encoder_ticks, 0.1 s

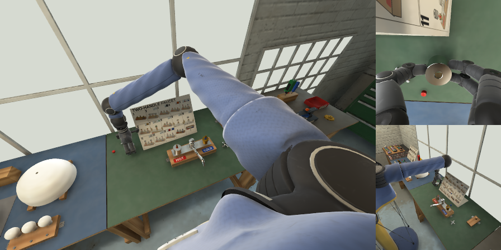R joints 89 19 -118 84 -61 2 -11, 813 -61 45, 0 0 -100, -98 22 0, 42, tips 0 -35 159, 15 30 160, -15 30 160. Torso joints 879. Base. Camera 127 -50 846, 58 -40 -71, -57 -82 0
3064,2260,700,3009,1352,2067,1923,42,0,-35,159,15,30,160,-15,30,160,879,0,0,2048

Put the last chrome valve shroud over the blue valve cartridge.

3103,2288,716,3064,1322,2077,1944,27,0,-29,157,15,26,158,-15,26,159,878,0,0,2048
